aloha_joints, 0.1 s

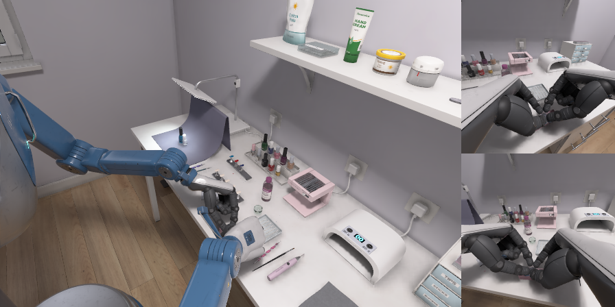R joints 3 55 -30 119 36 -36 66, 603 -216 58, 8 62 -78, 99 -12 1, 0, tips 23 53 177, 23 80 178, 9 62 106, -14 57 93, -30 55 85. L joints 22 15 -52 106 18 -56 64, 607 -183 57, -8 -61 -79, -99 14 -1, 0, tips 23 -53 176, 23 -81 178, 9 -61 105, -14 -57 94, -31 -56 85. Torso joints 411. Camera 262 -665 779, 47 66 -59, 83 -56 3
[0.379, 0.257, -0.903, 1.850, 0.314, -0.980, 1.109, 0.00, 0.023, -0.053, 0.176, 0.023, -0.081, 0.178, 0.009, -0.061, 0.105, -0.014, -0.057, 0.094, -0.031, -0.056, 0.085, 0.049, 0.967, -0.529, 2.078, 0.637, -0.629, 1.156, 0.00, 0.023, 0.053, 0.177, 0.023, 0.080, 0.178, 0.009, 0.062, 0.106, -0.014, 0.057, 0.093, -0.030, 0.055, 0.085, 0.411]

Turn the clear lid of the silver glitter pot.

[0.281, 0.184, -0.870, 1.868, 0.082, -1.047, 1.239, 0.00, 0.019, -0.050, 0.176, 0.022, -0.080, 0.178, 0.009, -0.062, 0.104, -0.014, -0.057, 0.094, -0.030, -0.056, 0.085, 0.197, 1.032, -0.693, 1.993, 0.894, -0.527, 0.919, 0.00, 0.020, 0.052, 0.177, 0.022, 0.081, 0.179, 0.009, 0.062, 0.106, -0.014, 0.057, 0.093, -0.030, 0.056, 0.085, 0.409]
